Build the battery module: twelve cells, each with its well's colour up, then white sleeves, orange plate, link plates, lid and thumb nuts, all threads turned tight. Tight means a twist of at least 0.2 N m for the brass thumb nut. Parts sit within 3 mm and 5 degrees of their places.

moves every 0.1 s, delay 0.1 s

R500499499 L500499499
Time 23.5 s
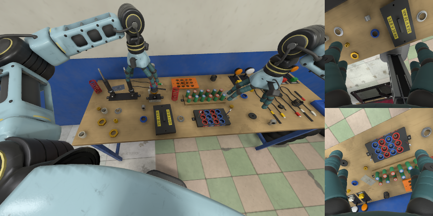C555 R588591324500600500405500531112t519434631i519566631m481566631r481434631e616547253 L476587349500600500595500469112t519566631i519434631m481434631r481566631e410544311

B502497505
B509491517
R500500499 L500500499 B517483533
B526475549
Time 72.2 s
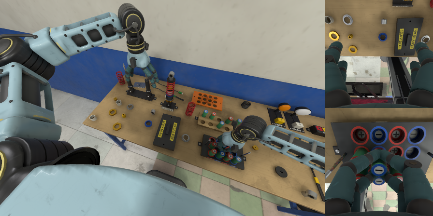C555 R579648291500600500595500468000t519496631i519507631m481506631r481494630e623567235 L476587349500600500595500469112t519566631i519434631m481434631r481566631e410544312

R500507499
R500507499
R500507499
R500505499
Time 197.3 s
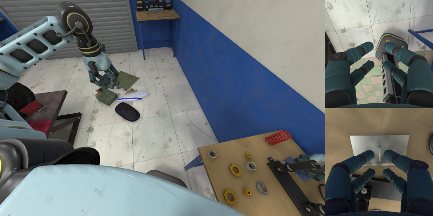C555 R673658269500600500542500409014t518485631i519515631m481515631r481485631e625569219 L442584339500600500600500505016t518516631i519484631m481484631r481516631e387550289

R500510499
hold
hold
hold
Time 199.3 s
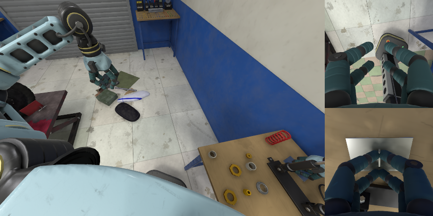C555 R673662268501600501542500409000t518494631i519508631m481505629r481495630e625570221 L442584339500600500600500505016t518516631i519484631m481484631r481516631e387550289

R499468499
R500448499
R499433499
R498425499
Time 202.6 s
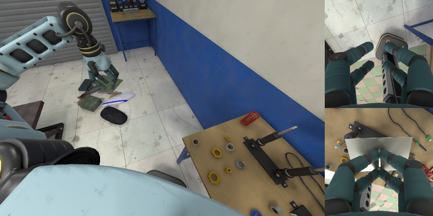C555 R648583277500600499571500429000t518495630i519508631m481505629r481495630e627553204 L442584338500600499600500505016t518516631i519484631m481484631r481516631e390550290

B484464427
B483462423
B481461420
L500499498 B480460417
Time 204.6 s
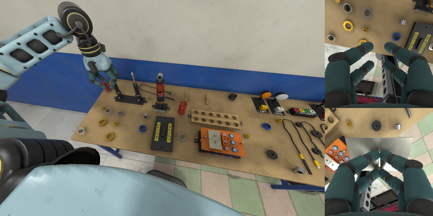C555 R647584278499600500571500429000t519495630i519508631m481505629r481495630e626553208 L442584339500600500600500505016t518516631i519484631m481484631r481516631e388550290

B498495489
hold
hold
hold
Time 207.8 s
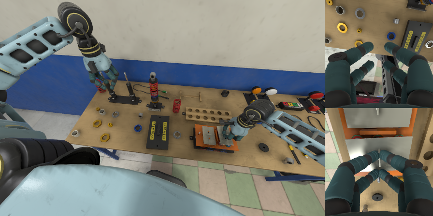C555 R585640304501600500511500599000t518495630i519507631m481505629r481495630e621574237 L442584338500600500600500505016t518516631i519484631m481484631r481516631e387550289

Ri501475484
Ri501475484
Ri501475484
Ri501475484
Ri501475484
R500499498501501500500i501475484
R501500497500503500500i501475484
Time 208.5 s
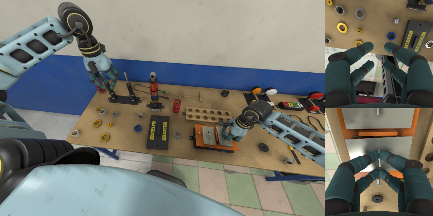C555 R585641304501600500512500599000t518495630i519507631m481505629r481495630e621574237 L442584338500600500600500505016t518516631i519484631m481484631r481516631e387550289

R501502497500504500500i501475484
R501504497i501475484
R500505498i501475484
R500506498
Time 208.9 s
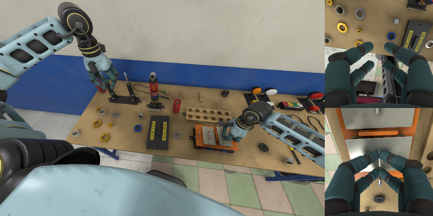C555 R586642304501600500515500599000t518495630i519507631m481505629r481495630e621574237 L442584338500600500600500505016t518516631i519484631m481484631r481516631e387550289

R500506499
R500506499
R500505499
hold
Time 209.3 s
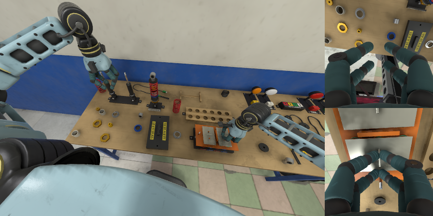C555 R586644303501600500515500599000t518495630i519507631m481505629r481495630e621575237 L442584338500600500600500505016t518516631i519484631m481484631r481516631e387550289

hold
hold
R500500499
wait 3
R500501499t501511495i501481489m500484491r500517491
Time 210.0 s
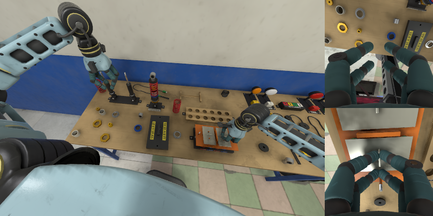C555 R586645304500600500515500599000t518494631i519508631m481506630r481494630e621575237 L442584338500600500600500505016t518516631i519484631m481484631r481516631e387550289

Rt500504498i500493497m500494497r500506497
Rt500499500i500501500m500501500r500499500
R500500499t500497500i500503500m500503500r500497500
R500498499t500495500i500505500m500505500r500495500
R500494499t500483500i500516500m500514501r500486501
R499481499500501500500t501482500i500518500m500514501r500486501
R495469500500503500500t501489500i500511500
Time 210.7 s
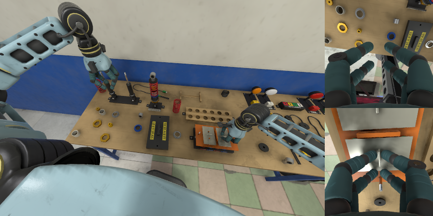C555 R585644303501600500515500599018t518483631i519517631m481514630r481486631e621574237 L442584338500600499600500505016t518516631i519484631m481484631r481516631e387550289

R478467503501511500500r500494500
R458473506500519500500t500501500i500499500m500503500
R440483508500527500500e483507537
R431491510500532500500e476512544
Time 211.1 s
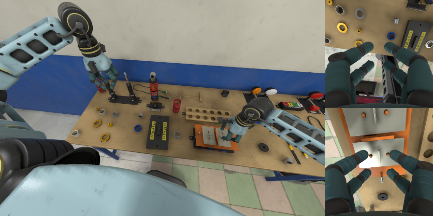C555 R578635305500600500527500596032t519476631i519524631m481522631r481478631e619574242 L442584339500600500600500505016t518516631i519484631m481484631r481516631e387550289

R427496511500534500500e470514547
R425498511500535500500
R425499511501535500500
R425499510501535501500
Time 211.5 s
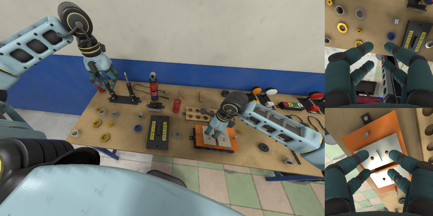C555 R556633308501600499559500581031t519477631i519523631m481523631r481477631e609578257 L442584338500600500600500505016t518516631i519484631m481484631r481516631e387550289

R425500510501535501500
R425499510501535501500
R425499511501535501500
R425499511501535500500
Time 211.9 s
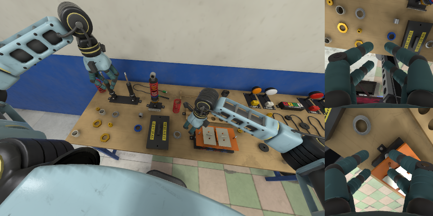C555 R534634312501600499584500554031t519477631i519523631m481523631r481477631e593583269 L442584338500600500600500505016t518516631i519484631m481484631r481516631e387550289

R425499511501535500500
R425501511501535500500
R428507510501534501500
R433516509501531501500
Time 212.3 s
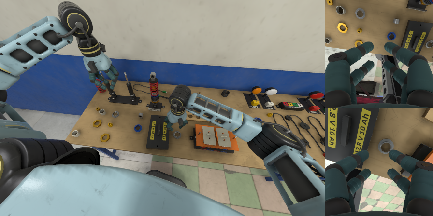C555 R511634315501600499598499521031t519477631i519523631m481523631r481477631e573584277 L442584338500600500600500505016t518516631i519484631m481484631r481516631e388550289

R450529506501524501500
R468538503501516501500e464515496
R485538501
R495532500
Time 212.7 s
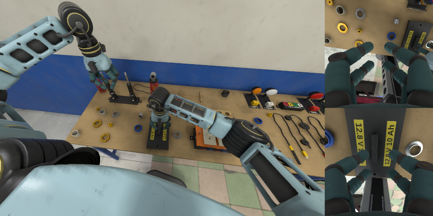C555 R495642317501600499600499496031t519477631i519523631m481523631r481477631e560588277 L442584338500600500600500505016t518516631i519484631m481484631r481516631e388550289

R500521500
R501511500501500500500
hold
hold
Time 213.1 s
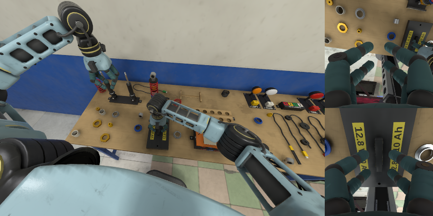C555 R494649318500600499600500494031t519477631i519523631m481523631r481477631e559589276 L442584338500600500600500505016t518516631i519484631m481484631r481516631e388550289

hold
hold
R501500498
Rt500504500i500496500m500496500r500505500
R501504499
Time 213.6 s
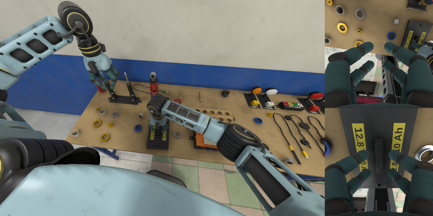C555 R494649318500600500600500494029t519478631i519523631m481523631r481478631e559589276 L442584338500600499600500505016t518516631i519484631m481484631r481516631e388550289

R501508500501500501500t500504500i500496500m500496500
R502515500t500504500i500496500m500496500r500505500
R502519500t500504500i500496500m500496500r500504500
R501517500t500504500i500496500m500496500r500504500
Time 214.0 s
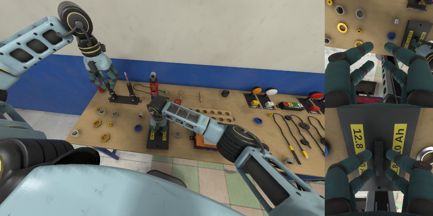C555 R495653318500600500600500494019t519483631i519518631m481518631r481484631e559591275 L442584338500600500600500505016t518516631i519484631m481484631r481516631e388550289

R500511499t500504500i500496500m500496500r500504500
Rt500504500i500496500m500496500r500505500
Rt500504500i500496500m500496500r500505500
Rt500499500i500499500m500499500r500501500
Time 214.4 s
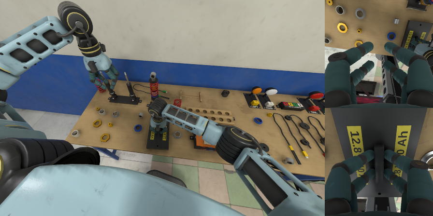C555 R494655318499600500600501494012t519487631i519515631m481515631r481487632e558591275 L442584338500600500600500505016t518516631i519484631m481484631r481516631e388550289

Rt500509496i500485493m500485493r500515493
Rt500518490i500471484m500471483r500529483
R501497499t500525486i500464476m500463475r500537474
R501484499t500523487
R501468499
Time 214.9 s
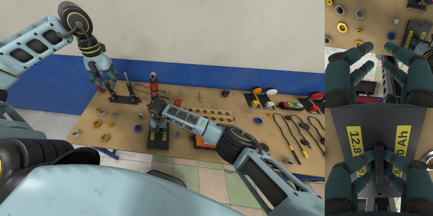C555 R495655318499600500600501494007t519489629i519512630m481512630r481489630e558591275 L442584338500600499600500505016t518516631i519484631m481484631r481516631e388550289

R501449499
R500434499
R501425499e503476512
R504422498499503499500e506470513
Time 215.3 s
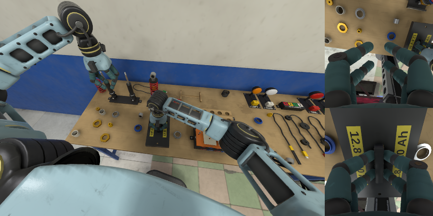C555 R495638318499600501600501494007t519489629i519512630m481512630r481489630e561585278 L442584338500600499600500505016t518516631i519484631m481484631r481516631e388550289

R519429495499511499500e522465512
R537441493499521499500e539460510
R556460489499532500500e556468501
R569478487499539500500e565482489
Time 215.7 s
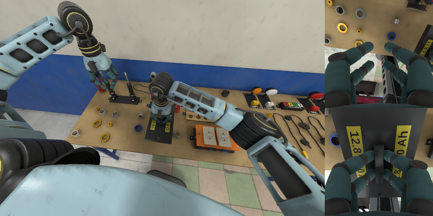C555 R503619317500600501597500477007t519489629i519512630m481512630r481489630e571575281 L442584338500600499600500505016t518516631i519484631m481484631r481516631e388550289

R577490485499544500500e568493479
R579496484499546500500e568492473
R580498484499547500500e565493467
R580499484499547499500e562494461
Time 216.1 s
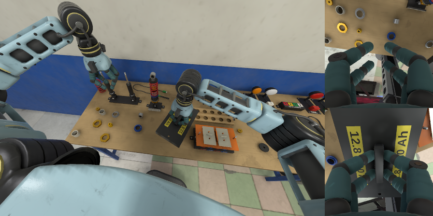C555 R523617313499600500581501441007t519489629i519512630m481512630r481489630e586574277 L442584338500600499600500505016t518516631i519484631m481484631r481516631e387550289

R580499484499547499500
R581500484499548499500
R581500485499548500500
R581501485499547500500
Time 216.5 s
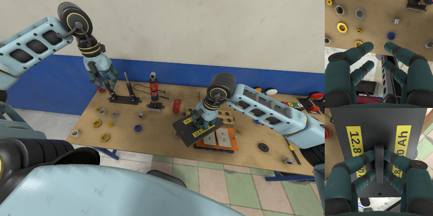C555 R549617309499600500537501407007t519489629i519512630m481512630r481489630e608572260 L442584338500600499600500505016t518516631i519484631m481484631r481516631e387550289

R577507485499545499500
R570516486499540499500
R550531490500529499500
R529542493
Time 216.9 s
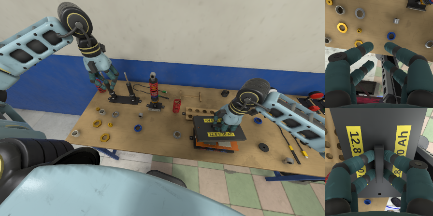C555 R569620306499600500499500400007t519489629i519512630m481512630r481489630e617572248 L442584338500600499600500505016t518516631i519484631m481484631r481516631e387550289

R512543496
R504535498
R501522499
hold
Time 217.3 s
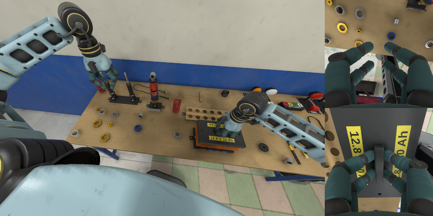C555 R574633305500600500489500401007t519489629i519512630m481512630r481489630e618575242 L442584338500600499600500505016t518516631i519484631m481484631r481516631e387550289

hold
hold
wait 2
R500500499500501500500
hold
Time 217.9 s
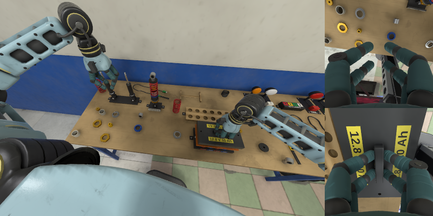C555 R574634305500600500489500401007t519489629i519512630m481512630r481489630e618576242 L442584338500600499600500505016t518516631i519484631m481484631r481516631e387550289

R500502499
R500504499
R500506499
R500506499
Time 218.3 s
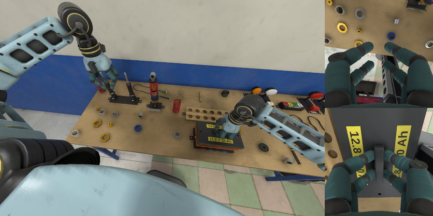C555 R574635305500600500488500401007t519489629i519512630m481512630r481489630e618576242 L442584338500600500600500505016t518516631i519484631m481484631r481516631e387550289

R500506499
R500506499
R500507499
R500507499
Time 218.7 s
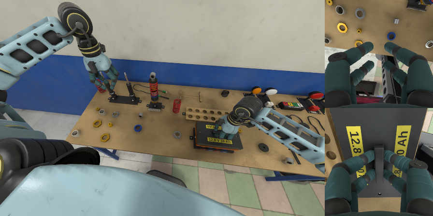C555 R574638305500600500488500401007t519489629i519512630m481512630r481489630e618577242 L442584338500600500600500505016t518516631i519484631m481484631r481516631e387550289

R500507499
R500506499
R500505499
hold
